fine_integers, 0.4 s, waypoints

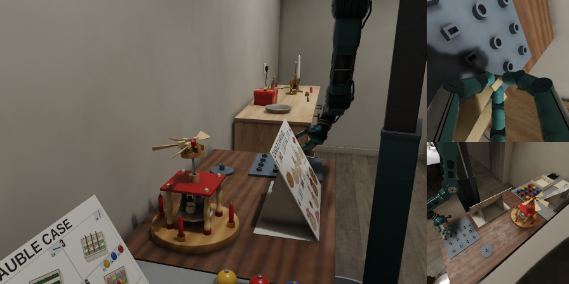R 300 -267 66, 71 12 -69, 54 -73 42, 13, tips 0 -15 152, 14 8 152, -12 7 153. Base. Camera -150 1357 612, 45 -84 -29, -88 -47 -1
29992,-26694,6552,25298,10580,11378,1303,0,-1456,15246,1395,806,15245,-1193,689,15265,0,0,0

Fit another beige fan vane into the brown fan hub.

42934,-22677,14070,22740,13987,10647,0,0,-1052,15068,1330,757,15212,-587,343,14982,0,1,-2
